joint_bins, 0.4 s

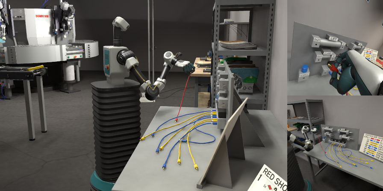R joints 19 36 129 -20 -110 69, 413 -470 300, 43 -32 -84, 16 -89 42, 0, tips 18 36 105, 21 56 108, 7 45 62, -10 43 56, -22 42 51. Torso joints 373. Base. Camera -817 -2355 651, 39 89 -22, 91 -41 -1

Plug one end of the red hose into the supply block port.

128 128 128 128 128 128 0 128 128 128 128 128 128 128 128 128 128 128 128 128 128 128 128 128 128 128
